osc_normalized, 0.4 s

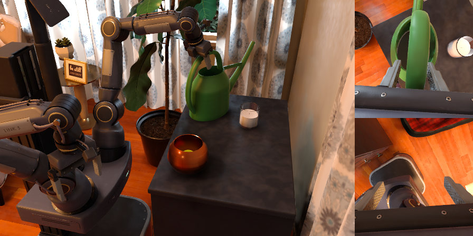R 219 -310 886, 0 0 -100, -42 -91 0, 110. L 432 374 964, 22 35 -91, 85 -53 0, 47. Camera 633 -862 1494, -21 82 -54, 97 24 -1

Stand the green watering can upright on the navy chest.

[0.000, 0.000, 0.000, 0.000, 0.000, 0.000, -1.00, -0.005, -0.013, 0.030, 0.005, 0.000, -0.001, -0.28]
